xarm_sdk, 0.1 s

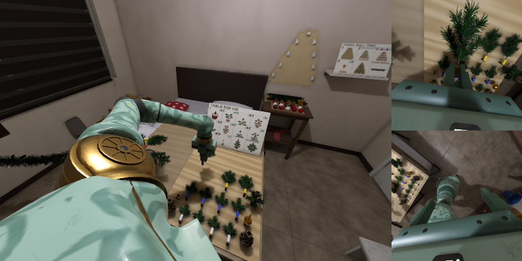R 338 -236 544, 0 0 -100, 0 -100 0, 110. L 373 482 189, 1 -1 -100, 60 -80 2, 10. Base. Head 59 36. Camera 77 75 730, 42 69 -59, 85 -52 0
right.set_servo_cartesian([337.8, -235.5, 543.5, -180.0, 0.3, 0.1])
right.set_gripper_position(850)
left.set_servo_cartesian([373.5, 482.3, 188.7, 179.0, -0.3, 36.9])
left.set_gripper_position(81)
base.move(0.0, 0.0, 0.0)
head.move(58.7, 36.1)

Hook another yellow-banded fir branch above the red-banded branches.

right.set_servo_cartesian([337.5, -235.4, 543.7, -180.0, 0.2, 0.1])
left.set_servo_cartesian([347.6, 512.5, 237.3, 179.1, 0.2, 36.8])
left.set_gripper_position(4)
